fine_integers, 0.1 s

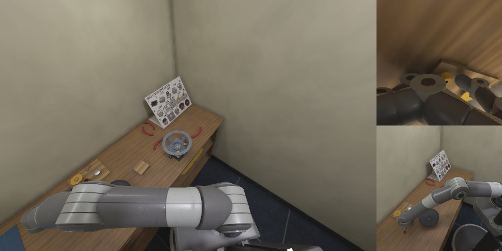R 330 725 25, 51 14 -85, 22 93 29, 21, tips 0 -12 166, 30 -53 60, 0 32 178, -30 -54 57. Base. Camera 16 141 864, 64 -13 -75, -20 -98 0
33022,72475,2482,3962,25896,3113,2132,0,-1239,16649,3034,-5261,5969,0,3224,17840,-3034,-5405,5699,0,0,0

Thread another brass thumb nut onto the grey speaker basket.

33027,72487,2491,3968,25896,3119,1693,0,-1214,16568,3034,-5175,5750,0,2724,17740,-3034,-5306,5478,26,0,1
